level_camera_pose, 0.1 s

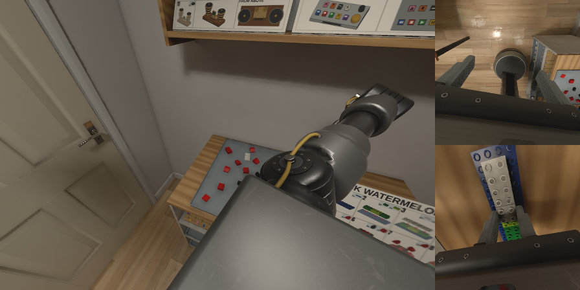R 531 652 511, 0 100 0, 31 0 95, 31. L -543 208 76, 0 100 0, 58 0 81, 110. Base. Head -54 41. Camera 691, 0 66 75, 100 0 0
R633663378500600500531500595031 L364552269500600500558500581110 B500500500 E500500

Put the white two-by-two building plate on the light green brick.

R633663378500600500531500595043 E501500
